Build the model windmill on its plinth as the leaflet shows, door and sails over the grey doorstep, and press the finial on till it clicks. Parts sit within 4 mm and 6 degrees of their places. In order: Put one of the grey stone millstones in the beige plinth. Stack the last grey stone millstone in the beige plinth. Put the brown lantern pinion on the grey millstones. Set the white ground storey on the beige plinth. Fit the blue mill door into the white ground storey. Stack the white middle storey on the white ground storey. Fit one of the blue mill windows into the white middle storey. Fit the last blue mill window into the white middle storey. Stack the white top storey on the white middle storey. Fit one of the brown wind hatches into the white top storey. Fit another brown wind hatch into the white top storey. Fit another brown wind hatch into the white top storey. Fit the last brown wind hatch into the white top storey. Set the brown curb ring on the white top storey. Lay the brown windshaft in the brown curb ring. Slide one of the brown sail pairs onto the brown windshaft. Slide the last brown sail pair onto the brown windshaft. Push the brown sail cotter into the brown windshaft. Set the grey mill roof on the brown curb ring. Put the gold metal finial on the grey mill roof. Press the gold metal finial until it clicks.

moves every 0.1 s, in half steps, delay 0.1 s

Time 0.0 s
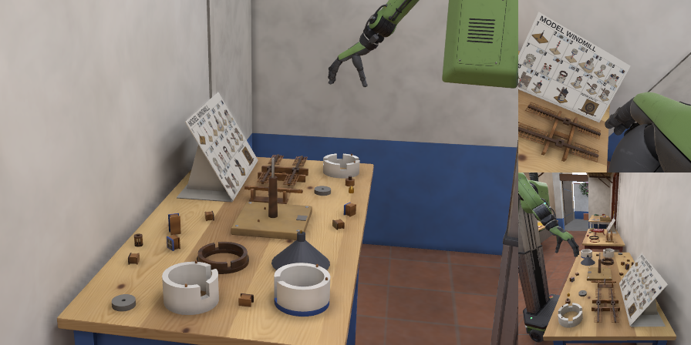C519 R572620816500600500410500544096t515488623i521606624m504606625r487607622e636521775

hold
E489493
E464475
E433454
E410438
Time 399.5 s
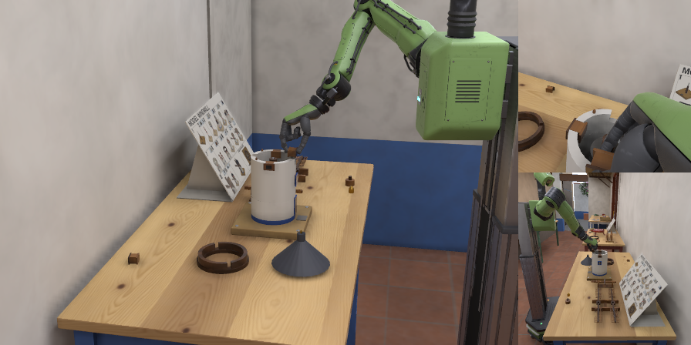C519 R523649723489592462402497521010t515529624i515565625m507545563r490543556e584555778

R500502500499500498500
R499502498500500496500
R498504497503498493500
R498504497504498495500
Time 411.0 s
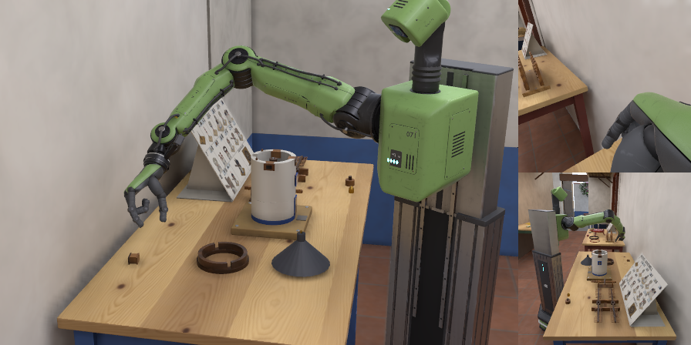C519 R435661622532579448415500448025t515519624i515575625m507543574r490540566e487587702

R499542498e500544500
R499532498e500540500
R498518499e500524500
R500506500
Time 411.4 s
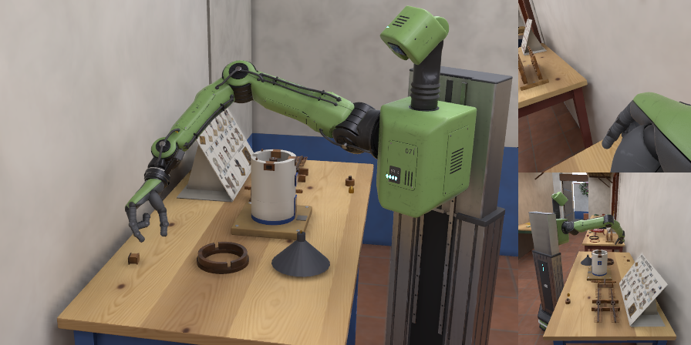C519 R435670621532579448415500448025t515519624i515575625m507543574r490540566e487596701

hold
hold
hold
hold
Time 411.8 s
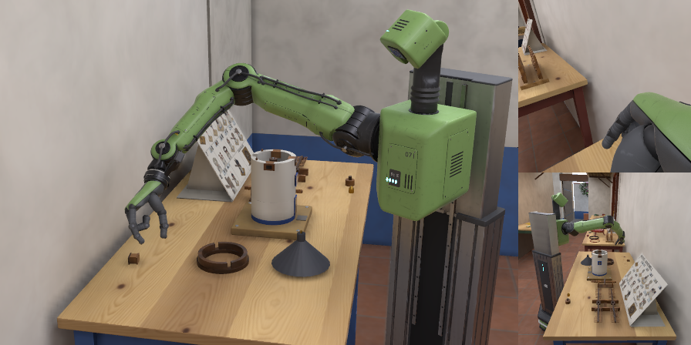C519 R435670621532579448415500447025t515519624i515575625m507543574r490540566e487597701

R491510516501504498500
R480522534501508496500
R471534552499512496500
R463542565500514494500
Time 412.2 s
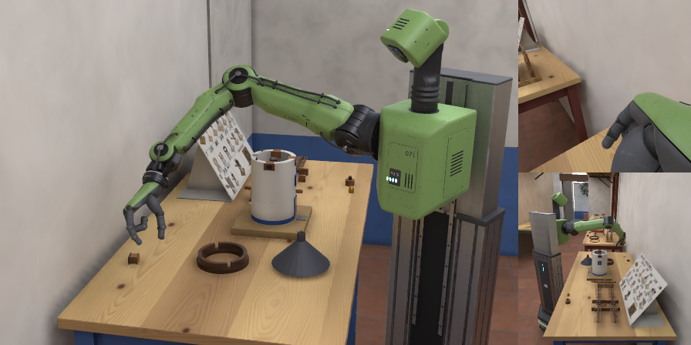C519 R432674626532579447413502451025t515519624i515575625m507543574r490540566e487598702

R461546574500518494500
R464546577502520494500
R469544581503522497500
R471544581505522497500
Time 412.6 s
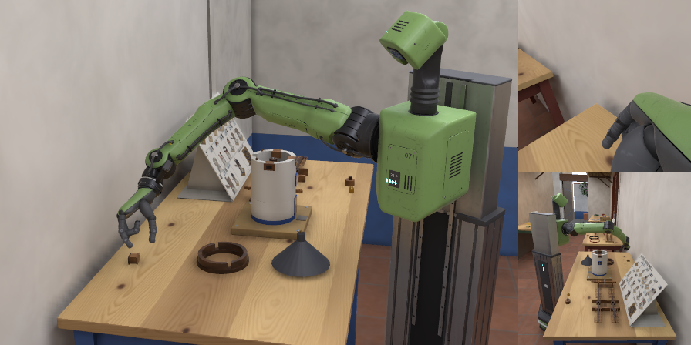C519 R424683642528577443407506463025t515519624i515575625m507543574r490540566e488607707

R473546582505522497500
R475546582505520497500
R477540577506520500500
R481530567506518502500
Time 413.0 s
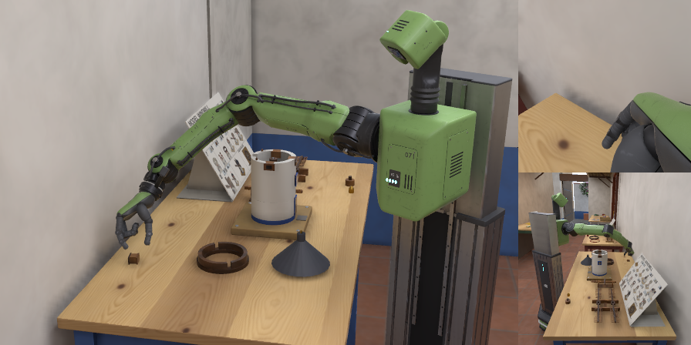C519 R417693660520579442403509479025t515519624i515575625m507543574r490540566e489614712

R488522553506514502500
R492514535504510501500
R495508517
hold
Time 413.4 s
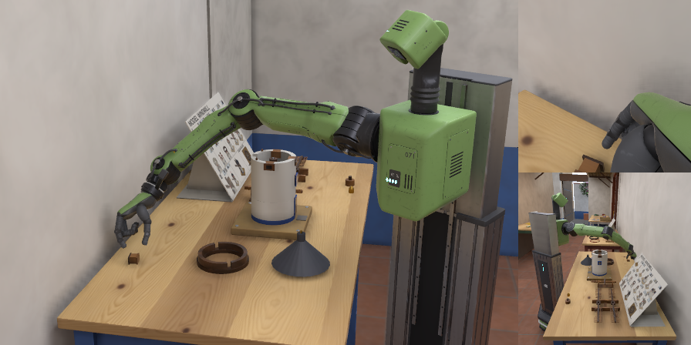C519 R414697670514580442401508488025t515519624i515575625m507543574r490540566e491618714

hold
hold
hold
R501504490501502502500
R501510482503506503500
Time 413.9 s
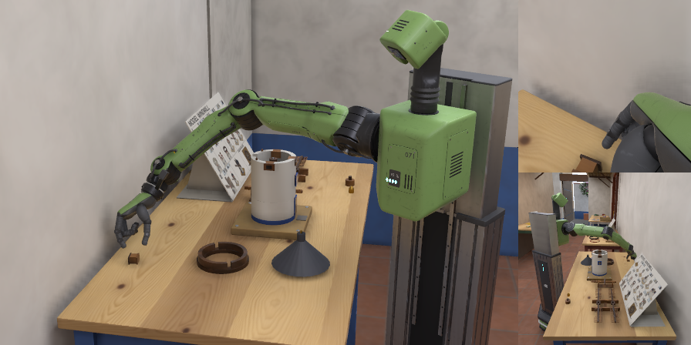C519 R414697670513581443401508489025t515519624i515575625m507543574r490540566e491618714

R504516472507508506500
R504520470509512507500
R505520481509512507500
R504518493508512508500
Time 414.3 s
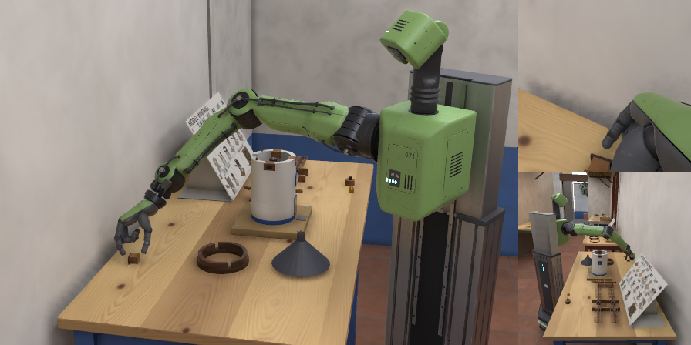C519 R414701664506584446400504496025t515519624i515575625m507543574r490540566e490617713

R502514499507508506500
R502508501505506504500
hold
hold
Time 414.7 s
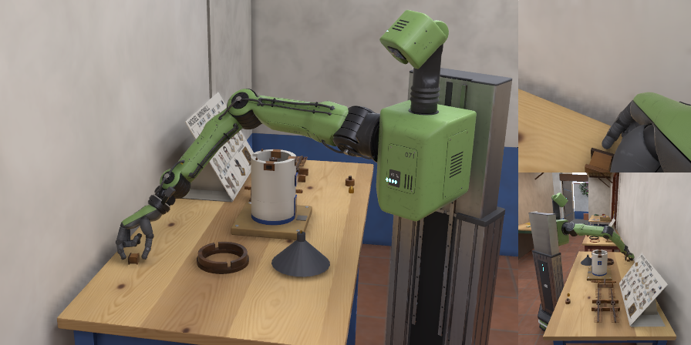C519 R415704664499586449400500502025t515519624i515575625m507543574r490540566e490617713

hold
Rt500504500i500496500
hold
R501500498t500504500
Rt500503500i500497500
